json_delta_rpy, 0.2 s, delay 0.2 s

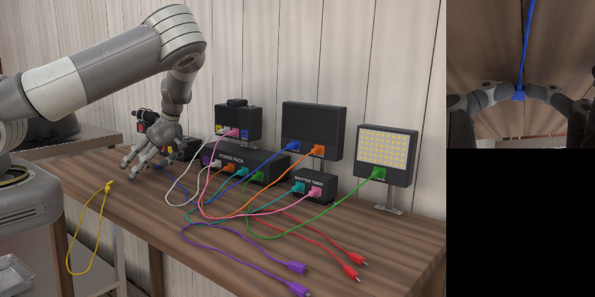R 576 186 21, -4 36 -93, -99 9 8, 14, tips 0 -21 159, 30 108 169, 0 16 160, -30 107 170. Base. Camera -116 -783 392, 70 67 -25, 69 -72 0

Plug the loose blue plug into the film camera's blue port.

{"arm": {"grip": 0.00, "index": {"index_x": 0.0, "index_y": -1.6, "index_z": 1.1}, "ring": {"ring_x": 0.0, "ring_y": -1.4, "ring_z": 0.6}}}
